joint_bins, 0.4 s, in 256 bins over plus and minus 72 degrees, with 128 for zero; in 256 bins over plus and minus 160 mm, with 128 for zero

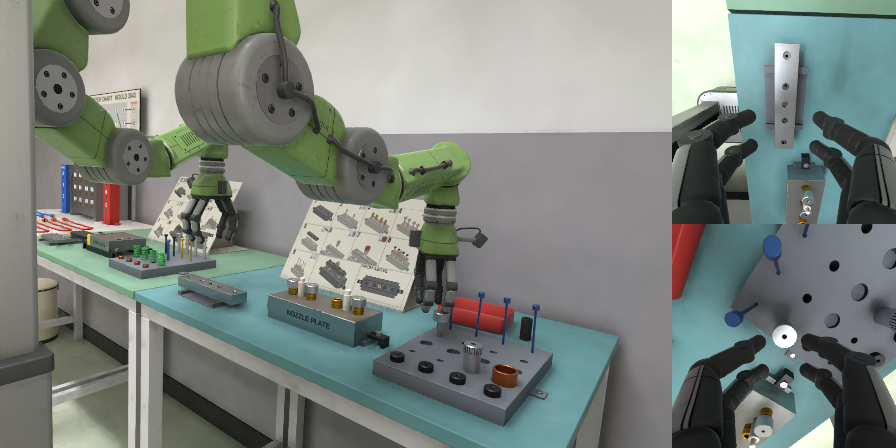R joints 0 2 55 42 138 122 -82, 555 -194 67, 0 0 -100, -76 -65 0, 37, tips 18 -26 147, 18 26 147, -18 25 147, -18 -26 147. L joints 22 -26 75 62 123 145 -79, 431 336 129, 0 0 -100, 100 0 0, 60, tips 18 38 147, 18 -38 147, -18 -38 147, -18 38 147. Torso joints 828. Base. Camera -198 -546 299, 78 62 -12, 63 -78 6

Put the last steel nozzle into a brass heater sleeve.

128 129 123 128 131 122 131 20 128 136 128 128 119 128 128 120 128 128 136 128 128 128 128 128 128 128 128 122 128 128 128 128 128 128 128 128 128 128 128 128 128 128 128 128
